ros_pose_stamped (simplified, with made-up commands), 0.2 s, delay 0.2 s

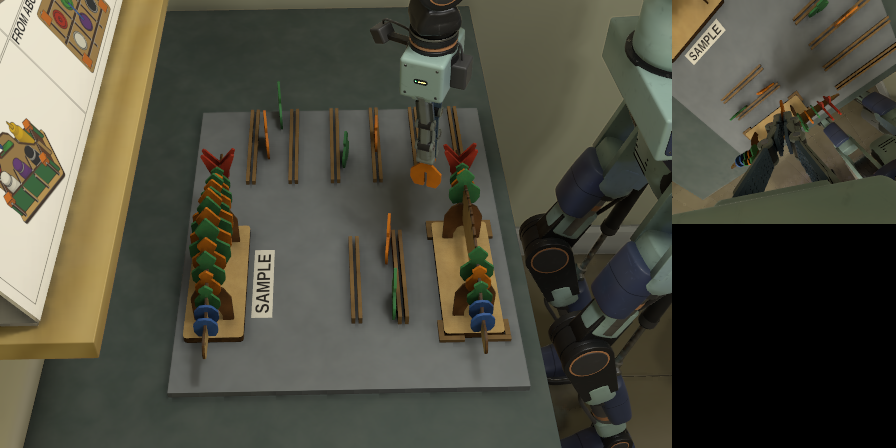R 447 161 211, -2 1 -100, -47 -88 0, 3. Base. Camera 672 1150 1097, -6 -69 -72, -99 10 -1
pose: {position: {x: 0.4470, y: 0.1615, z: 0.2109}, orientation: {x: -0.970, y: 0.244, z: 0.011, w: 0.001}}
gripper: {position: 0.0028}
base: {forward: 0.0000, left: 0.0000, turn_left: 0.000}

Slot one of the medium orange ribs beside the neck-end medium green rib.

pose: {position: {x: 0.4150, y: 0.2444, z: 0.2241}, orientation: {x: -0.995, y: 0.099, z: 0.017, w: 0.002}}
gripper: {position: 0.0000}
